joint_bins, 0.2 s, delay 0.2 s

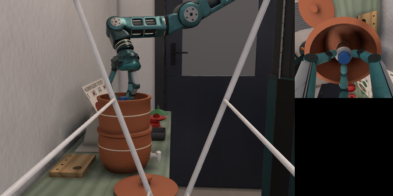R joints 6 53 34 35 -103 63, 619 4 251, 7 -1 -100, 40 -92 4, 41, tips 0 -30 152, 25 14 153, -25 14 153. Torso joints 831. Base. Camera 857 1001 418, -30 -94 -17, -95 31 -1

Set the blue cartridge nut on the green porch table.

126 102 181 115 162 213 72 128 128 128 128 128 128 128 128 128 128 128 128 128
